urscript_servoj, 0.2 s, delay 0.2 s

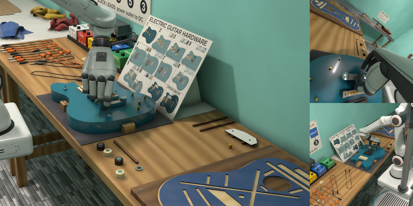R joints 0 2 123 -63 91 102, 433 -140 862, -2 -3 -100, -40 -92 3, 13, tips 25 42 155, 25 91 157, 9 62 105, -15 57 94, -30 56 85. Torso joints 380. Base. Camera -66 -1515 1520, 40 82 -41, 90 -43 2
servoj([0.0040, 0.0351, 2.1481, -1.1048, 1.5824, 1.7841])
rq_move(231)
set_thumb([0.025, 0.042, 0.155])
set_index([0.025, 0.091, 0.157])
set_middle([0.009, 0.062, 0.105])
set_ring([-0.015, 0.057, 0.094])
set_little([-0.030, 0.056, 0.085])
set_torso([0.380])
set_base([0.000, 0.000, 0.0000])

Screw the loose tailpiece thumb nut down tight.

servoj([-0.0395, -0.1910, 2.3901, -1.1587, 1.2770, 1.6269])
set_thumb([0.024, 0.042, 0.155])
set_middle([0.009, 0.062, 0.104])
set_ring([-0.015, 0.058, 0.094])
